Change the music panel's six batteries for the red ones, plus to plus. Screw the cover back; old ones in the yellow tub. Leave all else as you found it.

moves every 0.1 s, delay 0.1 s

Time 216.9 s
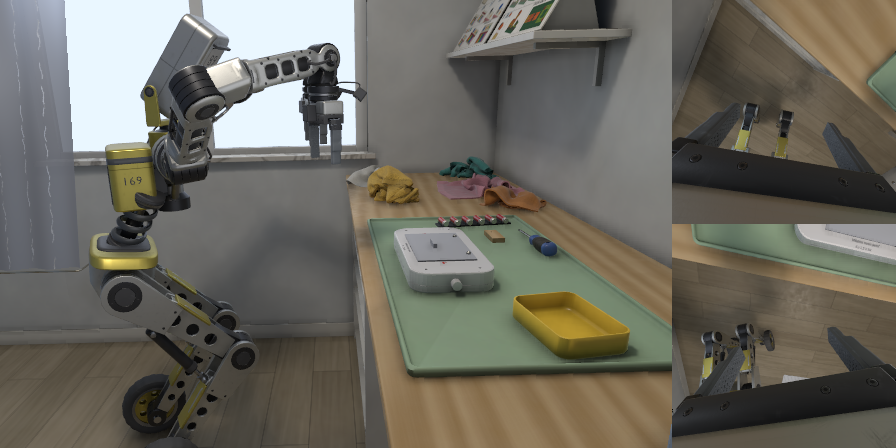C515 R492539538500600500540500408110e433500499 L484540640500600500540500408110e422498674

hold
B500500498
B500500494
B500500488
B500500481
B500500474
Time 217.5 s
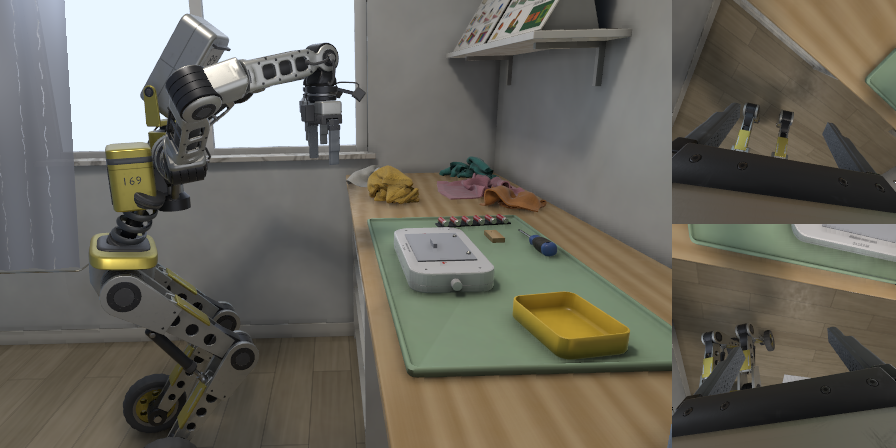C515 R491539535500600500538500407110e431500498 L485540638500600500538500407110e423498673

R500500499 L500500499 B500500469
B500500463
B500500457
R499500500 B500500452
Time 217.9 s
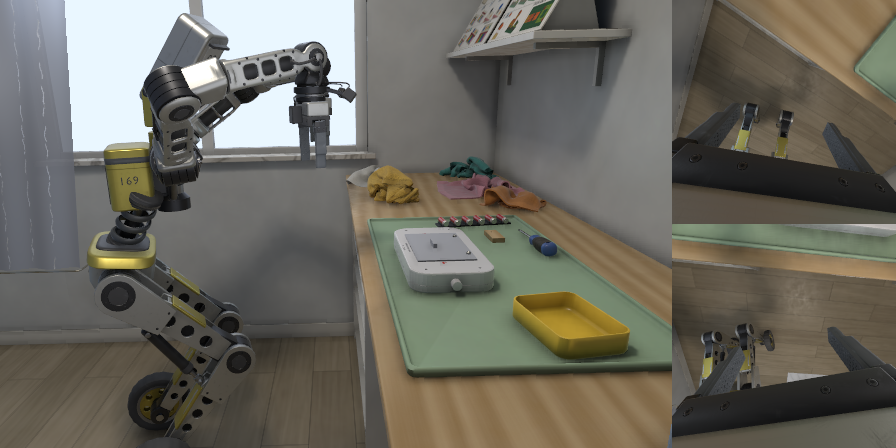C515 R484539525500600500529500404110e421501494 L488540628500600500529500404110e430498668

B500500447
B500500442
R500500499 L500500499 B500500438
B500500434
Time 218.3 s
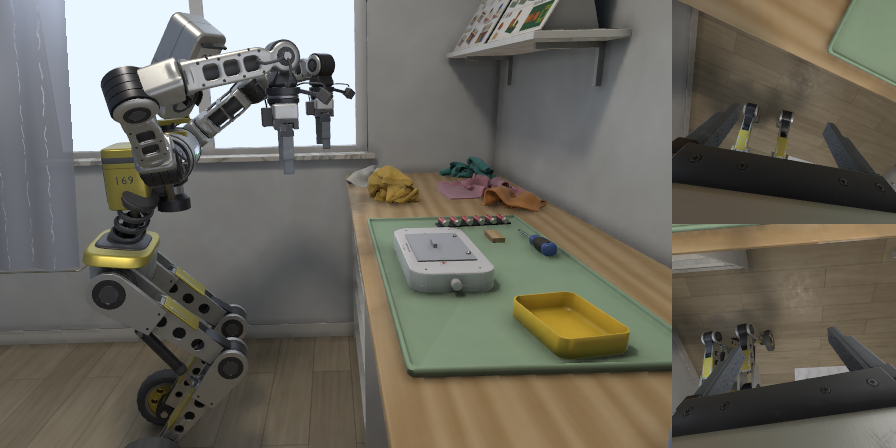C515 R468539506500600500511500401110e397501486 L491540606500600500511500401110e442498655

B500500430
B500500426
B500500423
B500500421
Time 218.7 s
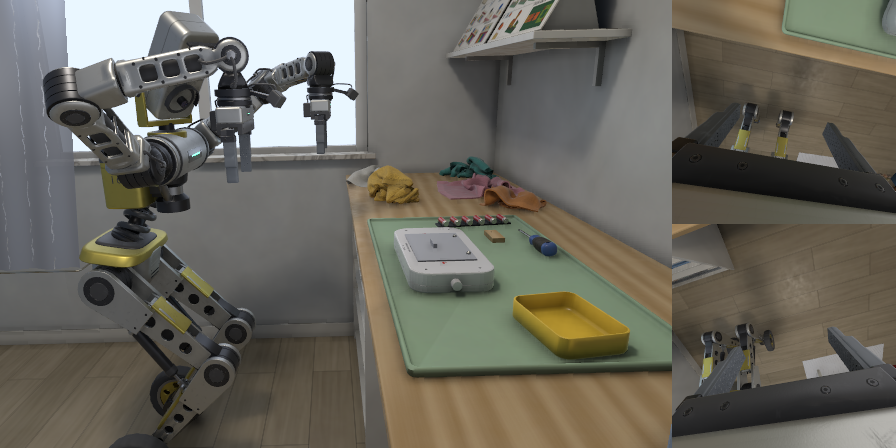C515 R448539490500600500492500400110e378501484 L489540584500600500492500400110e450498643

B500500419
R499500500 B500500417
B500500416
B500500416
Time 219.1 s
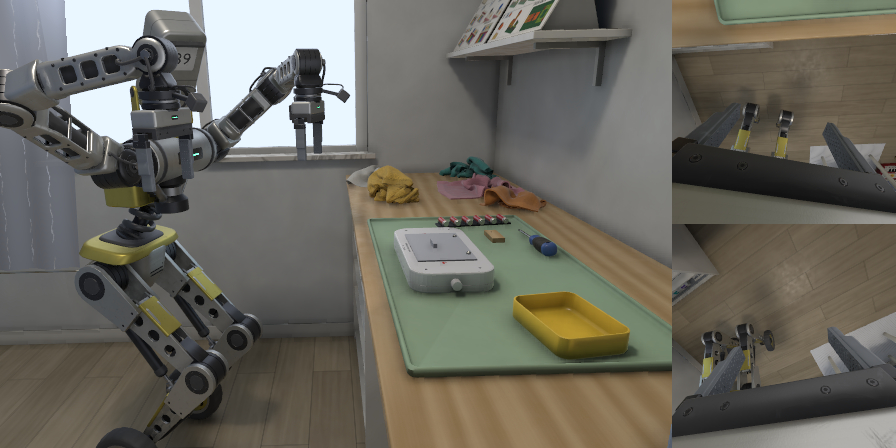C515 R418539475500600500468500405110e349501487 L481540557500600500468500405110e458498624

B500500415
B500500415
B500500416
B500500418
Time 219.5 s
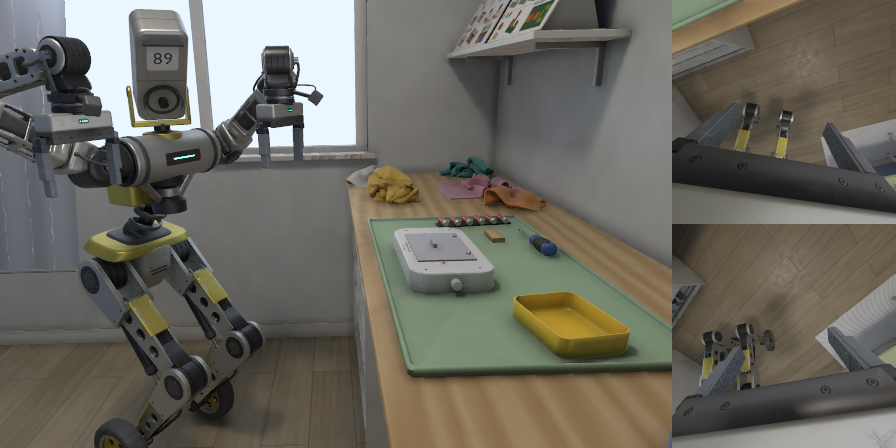C515 R384539468500600500445500417110e320501497 L466540531500600500445500417110e460498601

B500500420
B500500422
B500500424
B500500427
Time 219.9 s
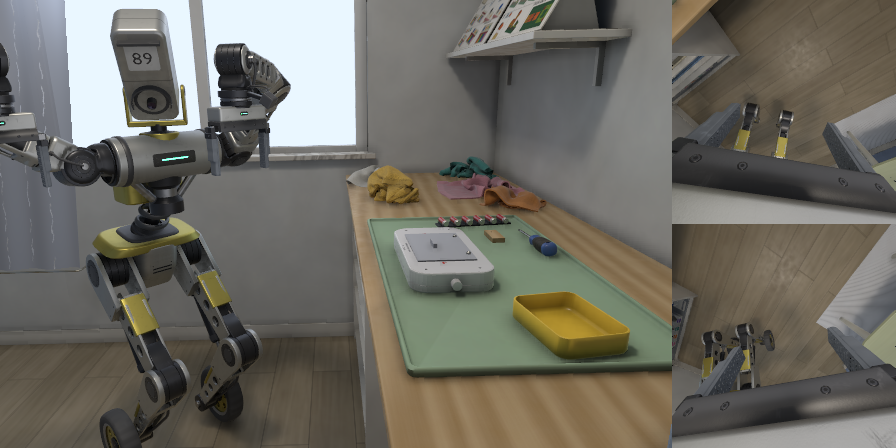C515 R351539470500600500426500432110e296501513 L446540511500600500426500432110e457498581

B500500430
R501500500 B500500434
B500500438
B500500443
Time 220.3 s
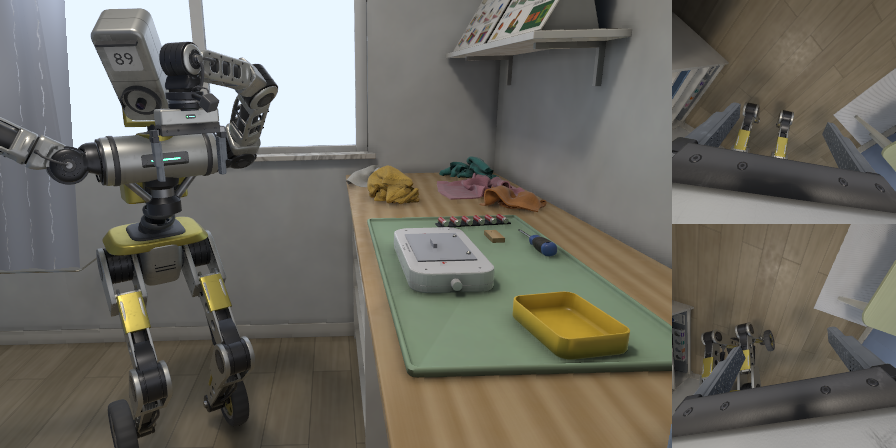C515 R321540479500600500412500452110e276501537 L422540496500600500412500452110e449498560

B500500448
B500500454
L501500500 B500500459
B500500464
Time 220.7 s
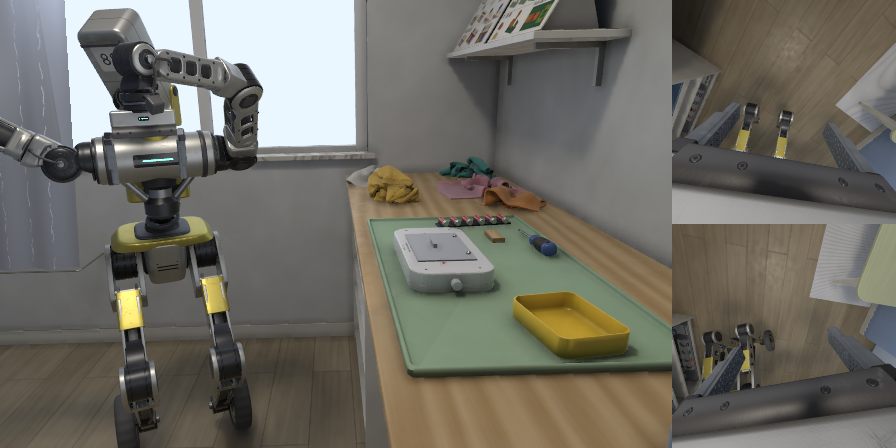C515 R303539489500600500406500466110e267501552 L405540490500600500406500466110e442498549

B500500470
R501500499 B500500476
B500500482
L501500500 B500500489
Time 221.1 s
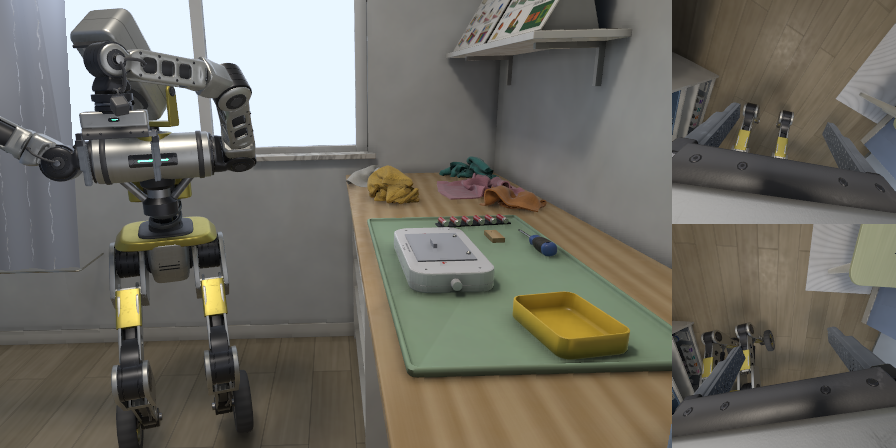C515 R294539495500600500404500473110e264501559 L397540488500600500404500473110e439498545

B500500495
B506500499
B518500500
B533500500
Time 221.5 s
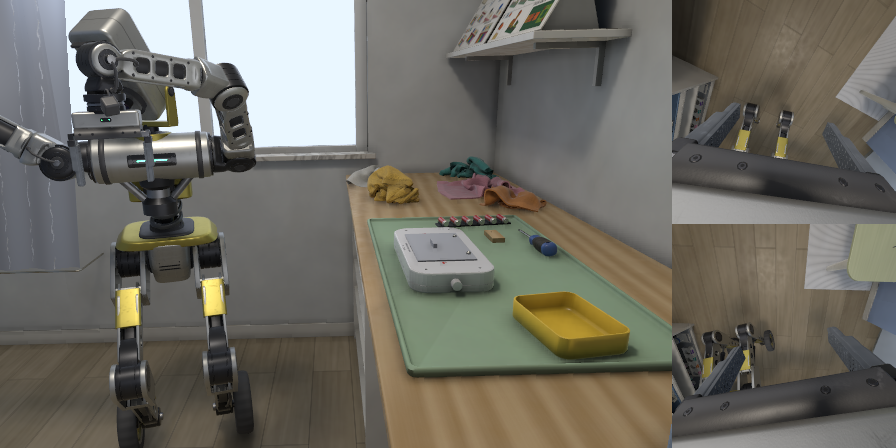C515 R292539495500600500403500475110e264501558 L395540486500600500403500476110e439498541

B546500500
B555500500
B558500500
B556500500
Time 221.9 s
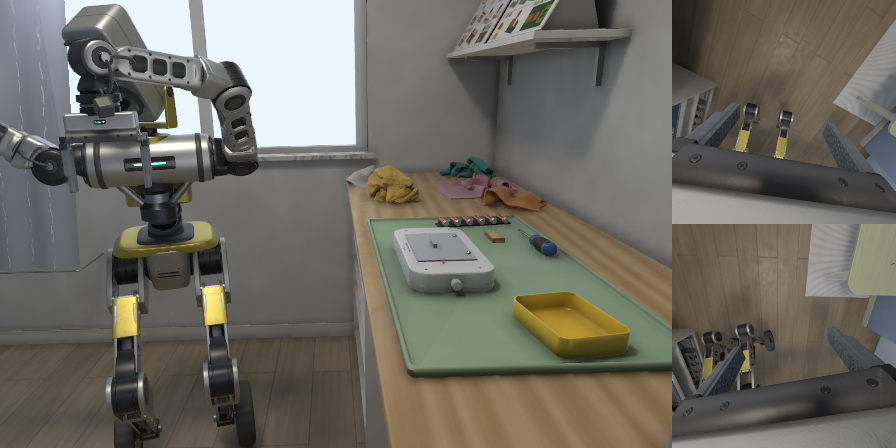C515 R296539478500600500403500475110e268501542 L399540469500600500403500475110e442498525

B550500500
B541500500
B528500500
R500499501 B512500501
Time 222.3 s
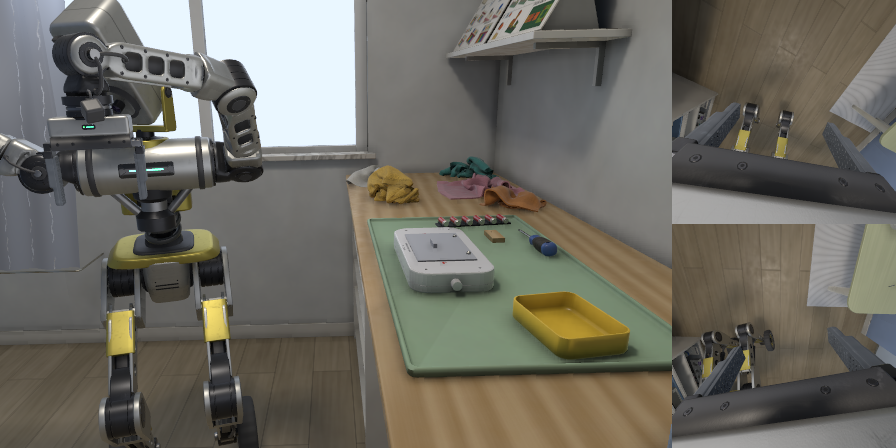C515 R302540456500600500403500475110e274501521 L405541447500600500403500475110e448498504

B503500503
B503500509
B508500517
B514500525
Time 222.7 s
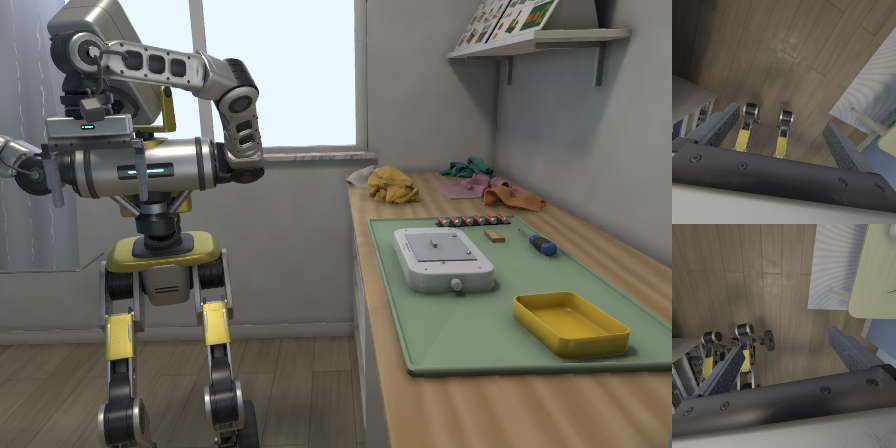C515 R304539452500600500403500474110e275500516 L407540444500600500403500474110e449498501

R501500499 L501500500 B518501533
B522501540
B525501547
L501500499 B528501553
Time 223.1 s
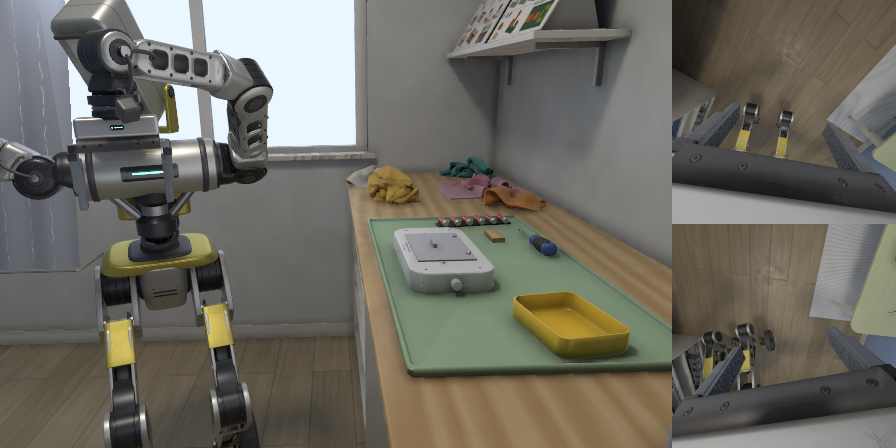C515 R317539437500600500406500465110e282500498 L420540440500600500406500465110e457498500

B531502558
R501500500 B534502564
B537502569
B539502573
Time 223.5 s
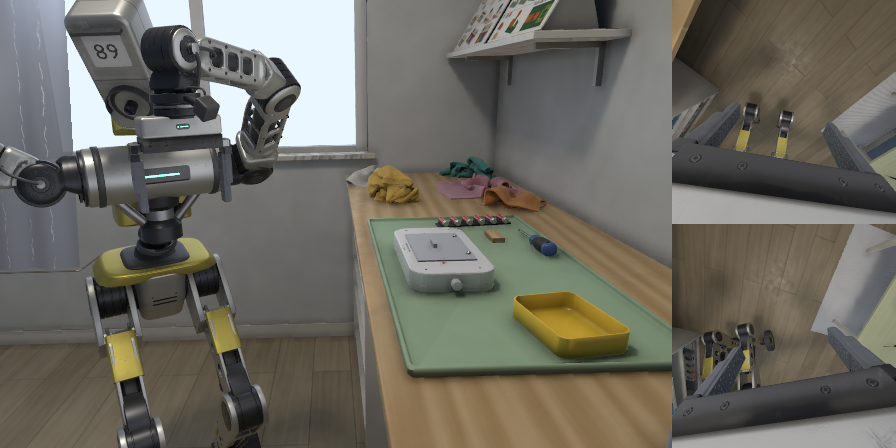C515 R344539415500600500414500449110e299500469 L445540435500600500414500449110e471498501

R501500500 L501500501 B540503576
R501500500 B542503579
B543503581
B543504582
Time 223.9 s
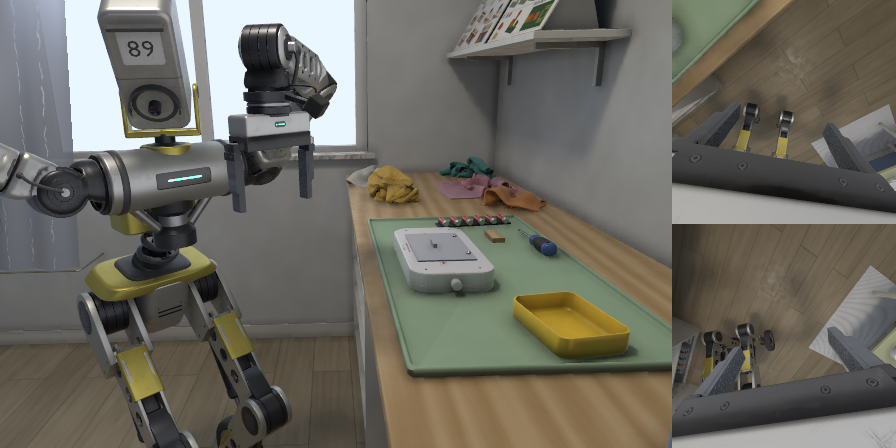C515 R385539393500600500428500431110e328500435 L478540436500600500428500431110e488498506

B544504583
B544503583
B543503582
B542503580
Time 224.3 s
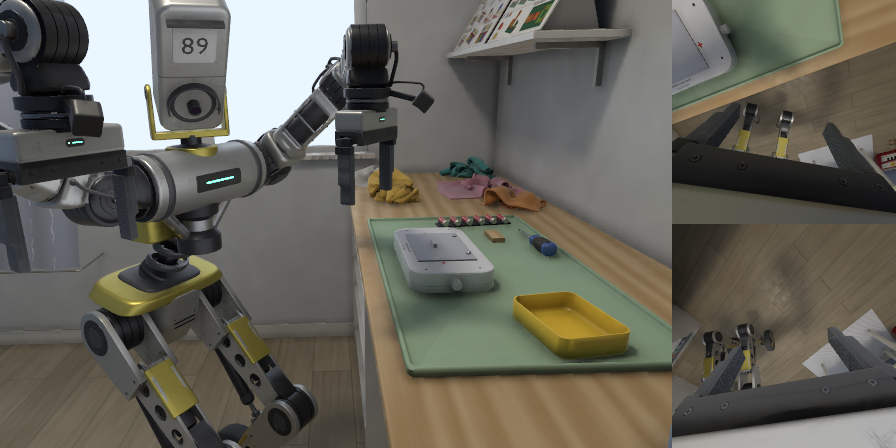C515 R434539380500600500447500415110e369500406 L513540445500600500447500415110e505498516

B541503577
B539503574
B537503570
B535502566
